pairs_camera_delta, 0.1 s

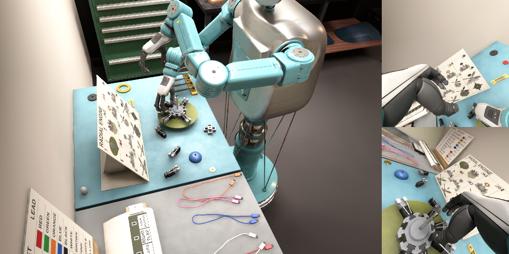R -108 -94 1301, 2 77 64, -55 54 -63, 54, tips 15 11 124, 21 80 126, 4 80 125. L -140 -233 1105, -1 69 72, 88 -33 34, 52, tips 15 -13 125, 21 -80 125, 4 -80 125. Base. Camera 962, 2 -69 -72

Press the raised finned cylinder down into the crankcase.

R: position x=+0 y=+8 z=+8 rotation rx=+0.1 ry=-0.1 rz=+0.1 grip=-2 thumb thumb_x=+1 thumb_y=+2 thumb_z=+0 index index_x=+0 index_y=+1 index_z=+0 middle middle_x=+0 middle_y=-1 middle_z=+0 | L: position x=-1 y=+1 z=+0 grip=+1 thumb thumb_x=+0 thumb_y=+0 thumb_z=+0 index index_x=-1 index_y=+0 index_z=+0 middle middle_x=+0 middle_y=+0 middle_z=+0 | base forward=+0 left=+0 turn_left=+0.0
